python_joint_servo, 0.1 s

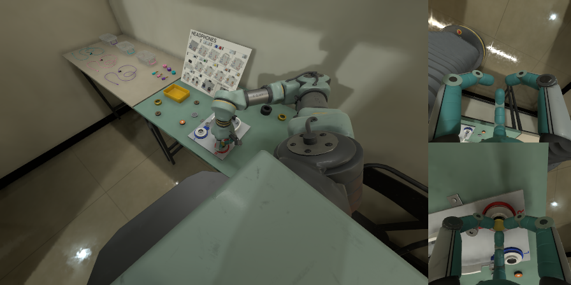R joints 53 69 -72 132 -143 105 153, 331 -317 35, 0 0 -100, 57 82 -1, 18, tips 0 -18 132, 14 8 132, -15 8 132. L joints 74 80 -60 134 -127 127 74, 314 369 199, 0 0 -100, 42 91 0, 22, tips 0 19 133, 17 -10 132, -17 -9 133. Torso joints 361. Base. Head -41 55. Camera 78 -47 584, 42 -37 -82, -66 -75 0
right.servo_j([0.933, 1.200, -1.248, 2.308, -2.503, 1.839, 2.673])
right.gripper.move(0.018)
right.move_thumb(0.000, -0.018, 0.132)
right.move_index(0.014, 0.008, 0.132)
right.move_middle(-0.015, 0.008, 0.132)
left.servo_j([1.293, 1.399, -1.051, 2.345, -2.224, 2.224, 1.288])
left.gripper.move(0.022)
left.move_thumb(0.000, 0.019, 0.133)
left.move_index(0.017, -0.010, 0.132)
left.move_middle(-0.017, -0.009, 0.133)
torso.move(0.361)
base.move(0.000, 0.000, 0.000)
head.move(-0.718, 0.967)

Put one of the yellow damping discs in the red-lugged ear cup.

right.servo_j([0.919, 1.197, -1.252, 2.301, -2.513, 1.824, 2.678])
right.gripper.move(0.004)
right.move_thumb(0.000, -0.015, 0.130)
right.move_index(0.010, 0.006, 0.130)
right.move_middle(-0.011, 0.005, 0.130)
left.move_thumb(0.000, 0.018, 0.133)
left.move_middle(-0.016, -0.009, 0.133)
head.move(-0.716, 0.967)
